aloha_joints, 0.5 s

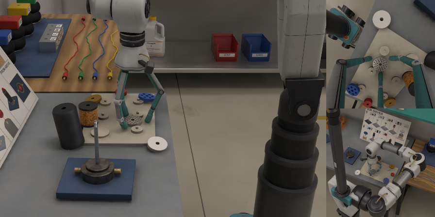R joints 102 14 -105 101 -87 76 -102, 426 80 19, 0 0 -100, 99 13 0, 60, tips 0 -36 199, 31 18 199, -32 18 199. Torso joints 279. Base. Camera 249 1170 606, 8 -89 -45, -99 -10 2
[1.774, 0.243, -1.833, 1.756, -1.517, 1.324, -1.783, 0.34, 0.000, -0.036, 0.199, 0.031, 0.018, 0.199, -0.032, 0.018, 0.199, 0.279, 0.000, 0.000, 0.000]

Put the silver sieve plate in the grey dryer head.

[1.770, 0.244, -1.835, 1.755, -1.518, 1.322, -1.787, 0.23, 0.000, -0.029, 0.199, 0.025, 0.015, 0.199, -0.025, 0.015, 0.199, 0.279, 0.000, 0.000, 0.000]
